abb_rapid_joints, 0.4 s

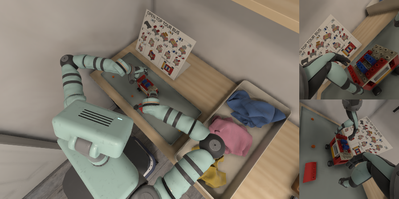R joints 107 34 -77 116 84 -87 101, 436 93 133, 1 1 -100, 80 59 1, 38, tips 13 14 105, 20 64 105, 5 65 105. L joints 60 87 -39 130 87 -83 86, 498 261 127, 0 -5 -100, -100 4 0, 74, tips 13 4 104, 20 -82 105, 5 -82 105. Torso joints 154. Base. Camera 227 -146 897, 24 31 -92, 72 -69 -4
T_ROB_R: MoveAbsJ [107.2,33.6,-76.5,116.3,84.0,-87.1,101.2], vmax, fine, tool0;
T_ROB_R: g_MoveTo 38.1;
T_ROB_R: Set_thumb [12.8,14.0,104.6];
T_ROB_R: Set_index [19.6,64.2,105.5];
T_ROB_R: Set_middle [5.5,65.1,105.4];
T_ROB_L: MoveAbsJ [59.8,87.0,-38.8,129.9,87.1,-82.6,85.9], vmax, fine, tool0;
T_ROB_L: g_MoveTo 73.9;
T_ROB_L: Set_thumb [12.6,4.2,104.2];
T_ROB_L: Set_index [20.1,-82.4,105.4];
T_ROB_L: Set_middle [4.9,-82.2,104.9];
Set_torso [153.6];
Set_base [0.0,0.0,0.0];

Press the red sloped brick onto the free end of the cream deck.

T_ROB_R: MoveAbsJ [97.9,48.7,-74.4,130.9,79.4,-79.0,86.6], vmax, fine, tool0;
T_ROB_R: g_MoveTo 38.4;
T_ROB_R: Set_thumb [13.2,13.4,104.7];
T_ROB_R: Set_index [20.0,64.4,105.5];
T_ROB_R: Set_middle [5.5,64.7,105.8];
T_ROB_L: MoveAbsJ [61.2,90.2,-34.4,130.5,97.5,-77.3,68.4], vmax, fine, tool0;
T_ROB_L: Set_thumb [12.7,4.2,104.2];
T_ROB_L: Set_index [20.5,-82.8,105.3];
T_ROB_L: Set_middle [4.8,-82.5,104.9];
